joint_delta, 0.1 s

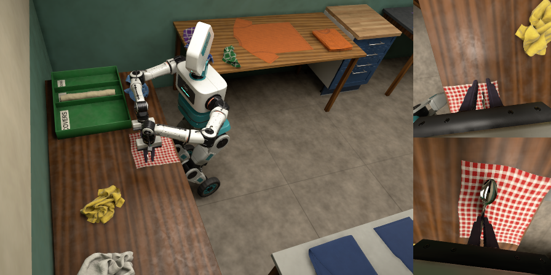R joints 86 3 -81 78 85 -83 -2, 474 107 59, 6 25 -97, -97 24 0, 8. L joints 108 43 -98 79 102 -97 -68, 531 280 138, 0 0 -100, 97 -25 0, 24. Torso joints 264. Base. Camera 1013 1286 1606, -44 -51 -74, -84 54 12

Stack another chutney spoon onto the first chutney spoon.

R494496497493496505496492 B500500500
